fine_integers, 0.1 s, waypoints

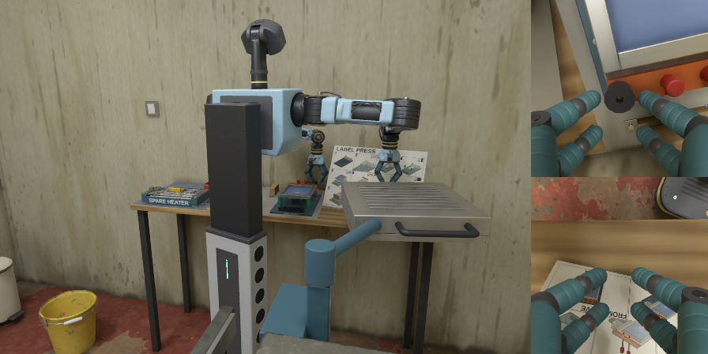R 406 -381 1030, 0 0 -100, -35 94 0, 21, tips 19 -18 131, 19 18 131, -19 18 131, -19 -18 131. L 545 22 947, 0 0 -100, -12 99 0, 32, tips 19 24 131, 19 -24 131, -19 -24 131, -19 24 131. Base. Camera -1067 -850 1426, 78 58 -25, 59 -81 -2
40593,-38050,103006,-5582,30911,70,2052,1853,-1833,13084,1857,1839,13078,-1857,1830,13115,-1857,-1778,13070,54516,2186,94671,1924,-31326,26,3181,1856,2388,13140,1857,-2413,13100,-1857,-2377,13079,-1857,2405,13062,0,0,0

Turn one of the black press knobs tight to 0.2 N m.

40596,-38043,103008,-5585,30867,220,2012,1825,-1776,13088,1857,1849,13073,-1857,1739,13078,-1857,-1721,13088,54469,2567,94608,5548,-30884,20,3331,1859,2382,13143,1857,-2440,13032,-1857,-2412,13086,-1857,2419,13059,27,-36,-1
